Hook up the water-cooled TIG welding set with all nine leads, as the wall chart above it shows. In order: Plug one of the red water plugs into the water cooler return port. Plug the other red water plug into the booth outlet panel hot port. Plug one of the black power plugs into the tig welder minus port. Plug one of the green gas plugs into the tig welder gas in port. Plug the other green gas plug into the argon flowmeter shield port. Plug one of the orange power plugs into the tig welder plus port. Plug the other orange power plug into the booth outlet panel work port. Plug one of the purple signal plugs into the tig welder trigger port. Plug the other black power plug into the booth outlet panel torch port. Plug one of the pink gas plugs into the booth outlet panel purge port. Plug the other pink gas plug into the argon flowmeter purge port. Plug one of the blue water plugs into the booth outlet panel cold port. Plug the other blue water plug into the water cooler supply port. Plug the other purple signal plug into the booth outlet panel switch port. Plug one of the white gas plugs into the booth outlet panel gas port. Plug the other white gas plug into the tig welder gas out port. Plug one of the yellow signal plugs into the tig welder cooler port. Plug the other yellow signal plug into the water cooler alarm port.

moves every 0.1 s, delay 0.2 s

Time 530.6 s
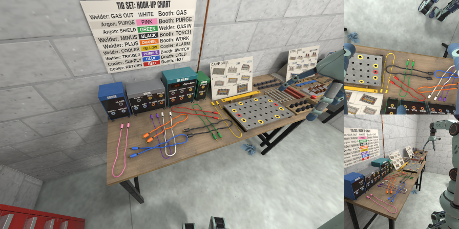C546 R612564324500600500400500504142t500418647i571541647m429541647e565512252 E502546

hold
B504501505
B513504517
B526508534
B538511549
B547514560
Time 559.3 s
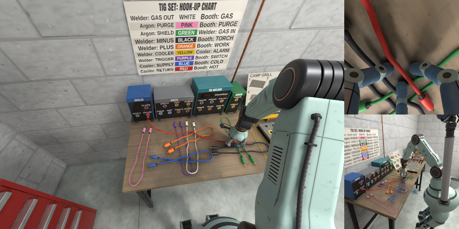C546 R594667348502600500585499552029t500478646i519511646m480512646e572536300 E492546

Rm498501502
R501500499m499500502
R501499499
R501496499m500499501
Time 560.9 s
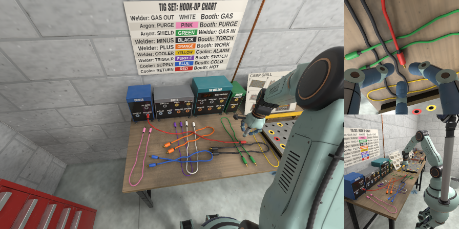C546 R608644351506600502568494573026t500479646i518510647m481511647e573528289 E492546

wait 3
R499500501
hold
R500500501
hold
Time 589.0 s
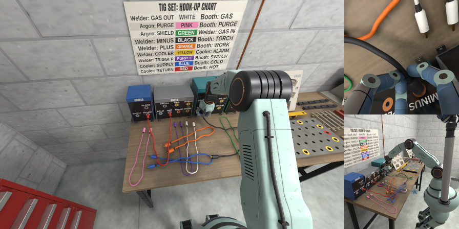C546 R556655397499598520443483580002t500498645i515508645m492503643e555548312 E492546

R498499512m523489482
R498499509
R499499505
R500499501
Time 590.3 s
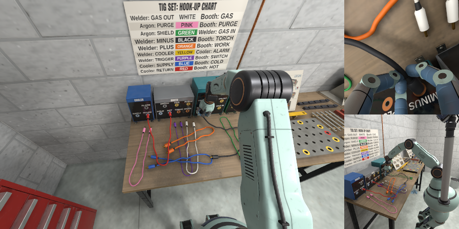C546 R556655397499598521443482580001t500498645i514507645m492503643e555547311 E492546

R498499510
R498499512
R498499514
hold
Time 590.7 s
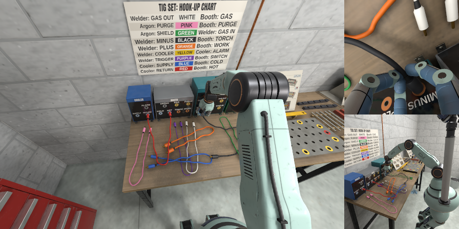C546 R556655399499598520443483580002t500496646i515505645m492501642e554549313 E492546

R498500509
R499498502
R500498496
R500498494
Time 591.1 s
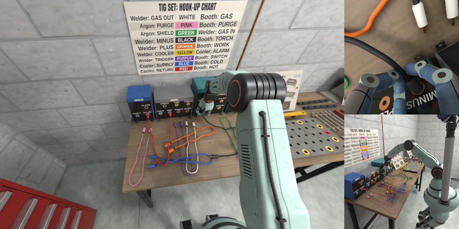C546 R556655399499598520443483580002t500496646i515505645m492501642e554549313 E492546

R500498493
R500498494
hold
hold
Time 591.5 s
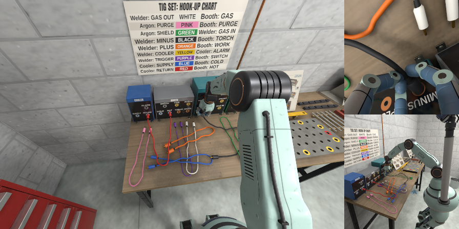C546 R556655397499598521443482580001t500498645i514507645m492503643e555547311 E492546

Rt500523483
Rt500514489i478488486m516491488
Rt500496498i492496497m502500499
R500498494t500483501i503503501m491506503
R501497491t500481502i504504502m491507504
R501495489t500480502i504505502
R501490491t500486501i503502501
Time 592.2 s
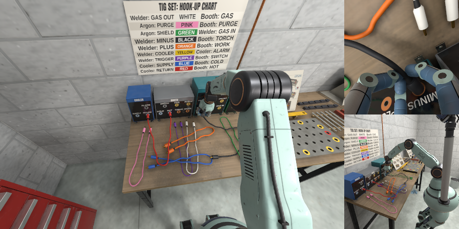C546 R556655396499598521443482580009t500491645i515509646m489505644e555546310 E492546

R502487491t500491500
R506482484
R512481476499504501500t500503500i500499500
R518487472499517502500t500506500
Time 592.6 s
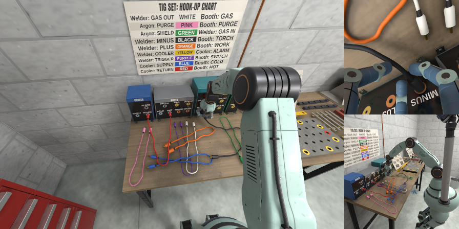C546 R557650392499598521443482580029t500473646i518511647m483510647e555540306 E492546

R523495471499531502500t500506500
R528500468499538503500t500504500
R532502464498539503500
R533502463498538503500
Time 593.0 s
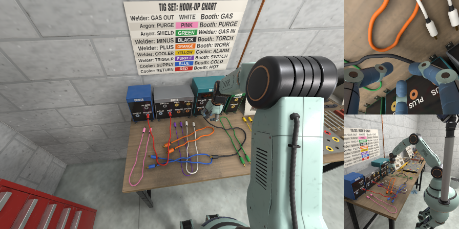C546 R567646378503598520479481596025t500479646i518510647m483510647e558532297 E492546

R534503462498539503500
R533503463497539503500
R533503463496538503500
R535503462496539504500
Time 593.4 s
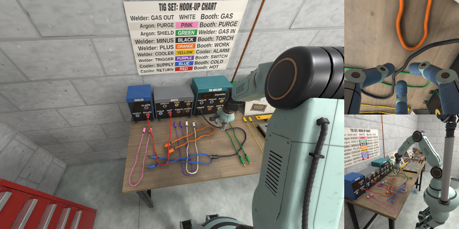C546 R580647364507599516529483594025t500480646i518510647m483510647e562527291 E492546

R535503462496539504500
R534503463495538503500
R533503464494538503500
R531503466494538503500
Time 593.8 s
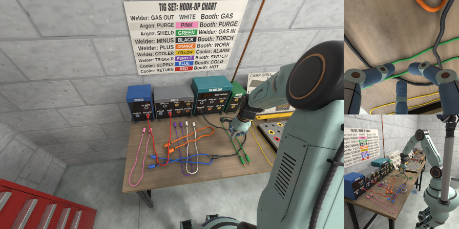C546 R595648347507600506577491563025t500480646i518510647m483510647e568525287 E492546

R528505469494536503500
R522509477495525503500
R515512484497513501500
R508512491499505500500
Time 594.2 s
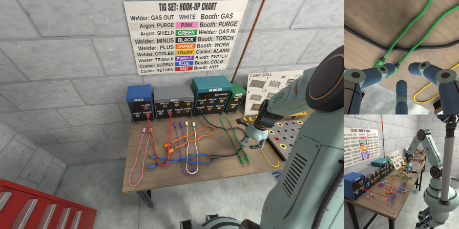C546 R608650333502600495599499515025t500480646i518510647m483510647e575526286 E492546

R503511496
R500507500
hold
R500500500
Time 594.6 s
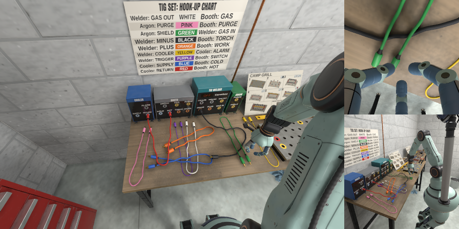C546 R611655329500600493600500507025t500480646i518510647m483510647e578528287 E492546

hold
R500501500
R498511502500497500500
R496521504500495500500
R497524503500496500500
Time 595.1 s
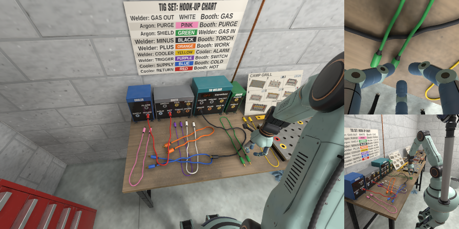C546 R611656329501600493600500508025t500480646i518510647m483510647e578528289 E492546

R499522501
R500516500
R500509500
R500504500
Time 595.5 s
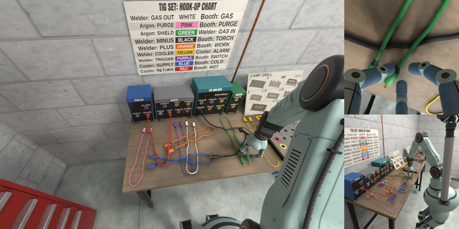C546 R610666330501600493599500512025t500480646i518510647m483510647e580533294 E492546

hold
hold
R500501500498500500500t500505500i496498500m505497500
R499502501497500500500
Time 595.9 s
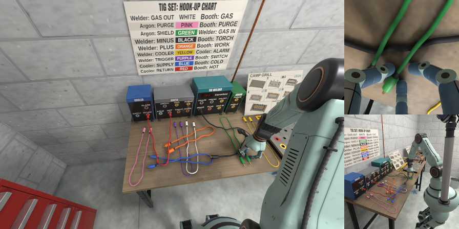C546 R610667330501600493599500512024t500480646i518510646m483510647e581534294 E492546

R498503501495500499500t500505500i496498500
R497503500493500499500t500499500i496498500m501499499
R497503500494500499500t500499500
R499503500496500500500i498498501
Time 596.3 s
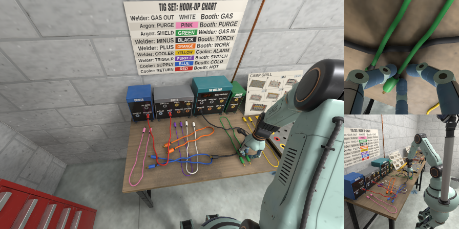C546 R609668331502599487599500513016t500484647i513508646m486509647e580536296 E492546

R499502500497500500500i498498501
hold
Ri498498501
Ri498498501
